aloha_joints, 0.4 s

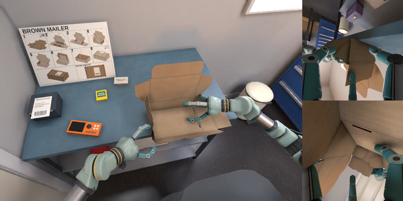R joints 40 37 -44 101 -105 49 46, 561 -51 867, 38 86 -35, -90 43 5, 120, tips 0 -68 147, 59 34 147, -59 34 147. L joints 18 66 -31 126 -102 37 95, 443 189 867, 47 -77 -43, 50 64 -59, 95, tips 0 55 147, 48 -28 146, -48 -28 146. Torso joints 286. Base. Camera 156 260 1544, 57 -16 -81, -22 -97 4
[0.311, 1.156, -0.548, 2.191, -1.777, 0.654, 1.663, 0.67, 0.000, 0.055, 0.147, 0.048, -0.028, 0.146, -0.048, -0.028, 0.146, 0.706, 0.652, -0.768, 1.762, -1.837, 0.849, 0.802, 0.84, 0.000, -0.068, 0.147, 0.059, 0.034, 0.147, -0.059, 0.034, 0.147, 0.286, 0.000, 0.000, 0.000]

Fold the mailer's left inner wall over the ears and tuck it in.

[0.748, 0.981, -0.786, 2.248, -2.365, 1.226, 2.035, 0.67, 0.000, 0.055, 0.147, 0.048, -0.028, 0.146, -0.048, -0.030, 0.146, 0.686, 0.649, -0.779, 1.746, -1.846, 0.832, 0.762, 1.00, 0.000, -0.066, 0.147, 0.099, 0.037, 0.130, -0.059, 0.034, 0.147, 0.286, 0.000, 0.000, 0.000]
